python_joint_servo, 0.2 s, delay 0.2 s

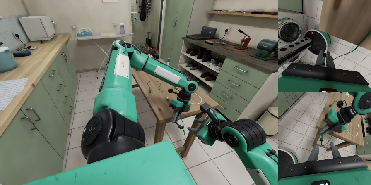R joints 59 -11 -70 97 54 -71 151, 411 329 137, 4 71 -70, 83 37 42, 40. L joints -49 105 28 109 115 -80 118, 401 445 41, -36 -24 -90, 92 6 -38, 12. Torso joints 581. Camera 80 86 567, 24 76 -60, 95 -30 0
right.servo_j([1.038, -0.187, -1.214, 1.690, 0.936, -1.246, 2.640])
right.gripper.move(0.040)
left.servo_j([-0.851, 1.828, 0.482, 1.907, 2.007, -1.388, 2.055])
left.gripper.move(0.012)
torso.move(0.581)

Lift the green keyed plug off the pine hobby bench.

right.servo_j([0.925, -0.280, -1.308, 1.597, 0.728, -1.113, 2.772])
left.servo_j([-0.874, 1.871, 0.488, 1.916, 2.053, -1.366, 2.085])
left.gripper.move(0.000)
